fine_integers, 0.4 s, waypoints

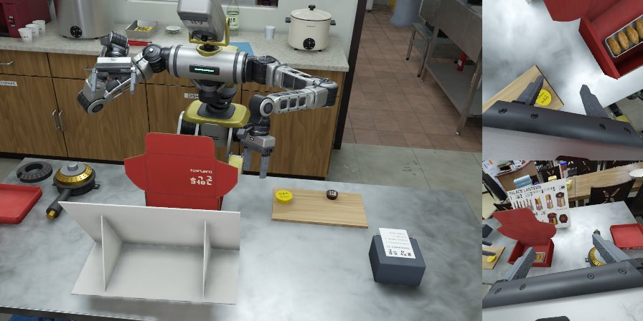R 446 -210 1119, 84 27 -47, 31 -95 0, 110. L 508 274 928, 25 0 -97, -64 -75 -16, 71. Base. Camera 1671 441 1706, -83 -15 -53, -20 98 3
44558,-21025,111901,-25306,-3959,-15202,11000,50754,27391,92816,-28381,10722,-3671,7102,0,0,0

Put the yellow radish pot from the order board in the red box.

44552,-21023,111909,-25315,-3956,-15207,11000,47872,33965,91622,-29958,4799,-7117,7102,-9,7,1
